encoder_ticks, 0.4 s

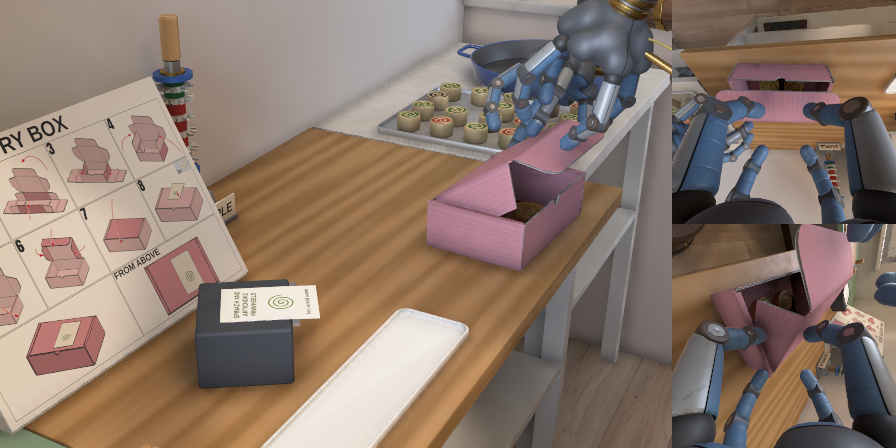R joints -11 10 36 76 45 -97 -49, 611 -186 111, 15 78 -61, 86 20 47, 79, tips 0 -48 178, 50 0 179, 0 50 179, -50 0 179. L joints -93 -3 50 112 -13 -89 -7, 523 -62 201, 43 -6 -90, -58 74 -33, 80, tips 0 50 179, 50 0 179, 0 -49 179, -50 0 179. Torso joints 625. Base. Camera 158 1192 647, 45 -78 -43, -87 -50 -1
1922,2164,2459,2910,2560,949,1491,79,0,-48,178,50,0,179,0,50,179,-50,0,179,992,2016,2611,3320,1906,1038,1966,80,0,50,179,50,0,179,0,-49,179,-50,0,179,625,0,0,2048

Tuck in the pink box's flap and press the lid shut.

1920,2159,2459,2906,2563,966,1475,94,0,-64,182,51,0,179,-1,51,179,-50,0,179,1037,1968,2497,3279,1833,1146,2061,80,0,51,179,50,0,179,0,-50,180,-50,0,179,624,0,0,2048
